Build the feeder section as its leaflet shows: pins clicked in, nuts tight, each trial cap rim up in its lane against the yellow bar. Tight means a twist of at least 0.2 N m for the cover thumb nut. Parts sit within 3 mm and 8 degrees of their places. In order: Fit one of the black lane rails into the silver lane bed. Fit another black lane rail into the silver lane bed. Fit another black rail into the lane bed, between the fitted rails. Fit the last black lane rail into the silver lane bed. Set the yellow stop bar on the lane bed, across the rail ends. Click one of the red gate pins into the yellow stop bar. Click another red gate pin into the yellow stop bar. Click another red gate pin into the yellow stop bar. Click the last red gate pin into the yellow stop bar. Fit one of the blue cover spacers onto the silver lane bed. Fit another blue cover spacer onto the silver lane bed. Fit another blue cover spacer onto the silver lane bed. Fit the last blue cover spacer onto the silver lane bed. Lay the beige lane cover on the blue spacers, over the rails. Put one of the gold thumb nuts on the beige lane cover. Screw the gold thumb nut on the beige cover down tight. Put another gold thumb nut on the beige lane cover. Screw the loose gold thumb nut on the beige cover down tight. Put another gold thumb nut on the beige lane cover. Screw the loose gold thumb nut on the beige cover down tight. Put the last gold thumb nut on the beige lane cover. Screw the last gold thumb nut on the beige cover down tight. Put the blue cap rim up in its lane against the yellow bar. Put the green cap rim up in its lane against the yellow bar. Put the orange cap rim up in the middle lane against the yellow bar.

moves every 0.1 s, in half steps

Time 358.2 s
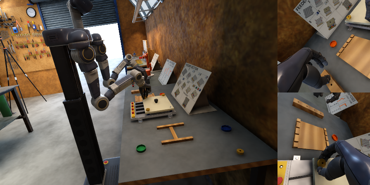C519 R496614539500600500545500590018t515529624i524562626m506562625r490540565l478539559e427588474 L495597611500600500404500529027t515474624i524432626m506432625r490459566l479461559e422587582

Rt503523492i498488496m499491496r500500497
Rt503522493m500491496r500500497l501501497
R498498499500506500500i498487496r500500497
R498498499500516500500r500500497l500500498
R498498499500524500500t504522493r500500497l500500498
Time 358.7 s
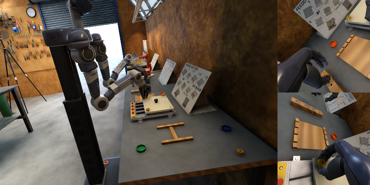C519 R496614539500600500549500587017t514530624i525561626m506562625r491540561l479540555e426588473 L495596611500600500404500529027t515474624i524432626m506432625r490459566l479461559e422587582

R498498499500528500500
R498498499500528500500i497489496r500501497l500501498
R499498497501528498500
R499498497501530498500t506523492m499489495l500501498
R499498497500532500500t507526491i497488496m499487495r499501499
